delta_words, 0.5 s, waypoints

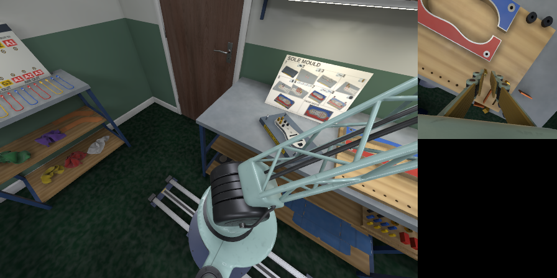R 899 506 184, -1 100 1, 97 2 -23, 20. Base. Camera 595, 0 77 63, 100 0 0

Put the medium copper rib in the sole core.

R right 100 down 5 near 77 tipnear 1 cw 14 tipright 1 B500500500
